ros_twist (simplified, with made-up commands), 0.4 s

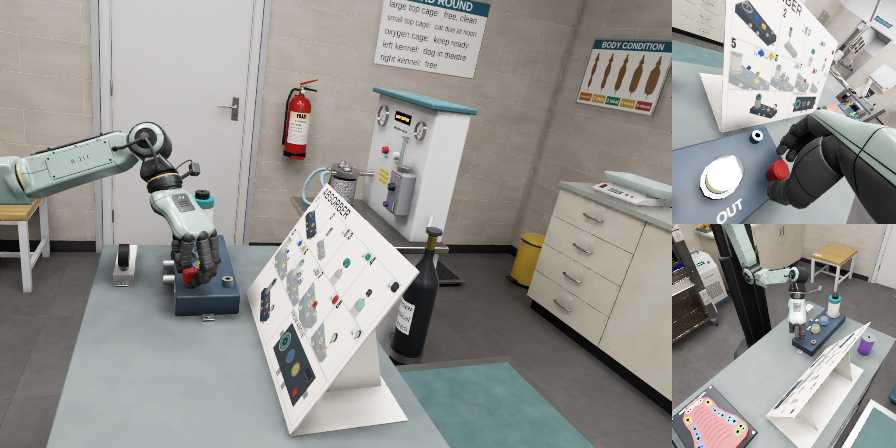R 574 226 81, 0 0 -100, 93 -36 0, 43, tips 19 25 149, 31 86 150, 8 86 150, -13 48 80. Base. Camera 1038 -528 524, -23 92 -33, 95 29 15

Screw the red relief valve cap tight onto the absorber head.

twist: {linear: {x: 0.025, y: -0.002, z: 0.000}, angular: {x: 0.00, y: 0.00, z: 0.00}}
gripper: {position: 0.047}
thumb: {thumb_x: 0.000, thumb_y: -0.002, thumb_z: 0.002}
index: {index_x: 0.000, index_y: 0.008, index_z: 0.000}
middle: {middle_x: 0.000, middle_y: 0.009, middle_z: 0.000}
ring: {ring_x: 0.000, ring_y: 0.000, ring_z: 0.000}
cmd_vel: {linear: {x: 0.000, y: 0.000}, angular: {z: 0.000}}
